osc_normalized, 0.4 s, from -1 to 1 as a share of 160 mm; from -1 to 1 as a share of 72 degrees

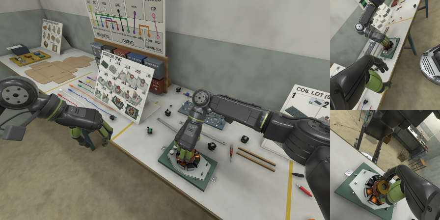R 433 -50 873, 1 0 -100, -89 45 -1, 40, tips 15 14 125, 24 69 126, 6 69 125, -10 40 66, -22 39 59. L 359 250 1006, -1 1 -100, -36 93 1, 33, tips 15 -23 124, 24 -70 125, 6 -71 125, -10 -40 66, -22 -39 59. Base. Head 6 41. Camera 107 11 1382, 75 7 -66, 10 -100 0

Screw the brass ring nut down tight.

[0.009, 0.002, 0.004, 0.008, 0.008, -0.630, 0.54, 0.007, 0.110, -0.020, -0.005, -0.031, -0.012, 0.001, -0.029, -0.014, 0.000, 0.001, -0.019, 0.005, 0.000, -0.019, 0.000, 0.000, 0.000, 0.000, 0.000, 0.000, 0.32, 0.000, 0.000, 0.000, 0.000, 0.000, 0.000, 0.000, 0.000, 0.000, 0.000, 0.000, 0.000, 0.000, 0.000, 0.000, 0.000, 0.000, 0.000, 0.000, 0.000]
